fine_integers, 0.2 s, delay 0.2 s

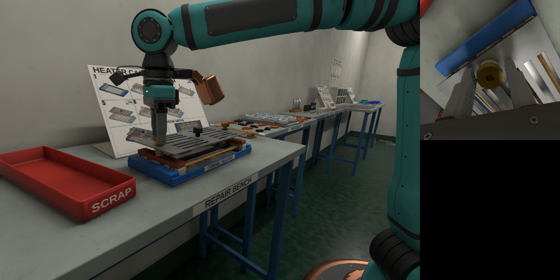R 363 587 93, 1 0 -100, 100 8 1, 36. Camera -136 673 217, 89 -39 -25, -40 -92 3
36294,58652,9317,21292,23055,89,3588

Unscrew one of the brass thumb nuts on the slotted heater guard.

36327,58606,9340,19492,24608,51,0
